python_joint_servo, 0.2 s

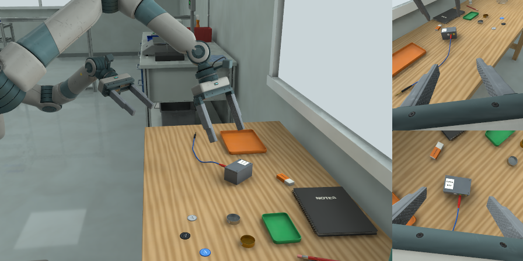R joints 126 3 129 94 25 32 42, 540 -672 145, -5 -46 -89, -100 9 1, 126. L joints 60 -4 -59 100 -116 60 -4, 497 -337 166, -1 -89 -46, -100 1 0, 77. Torso joints 651. Camera -343 -1240 578, 73 57 -38, 62 -79 0
right.servo_j([2.207, 0.056, 2.254, 1.644, 0.436, 0.550, 0.736])
right.gripper.move(0.126)
left.servo_j([1.040, -0.068, -1.035, 1.743, -2.019, 1.056, -0.077])
left.gripper.move(0.077)
torso.move(0.651)

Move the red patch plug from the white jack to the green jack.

finish()
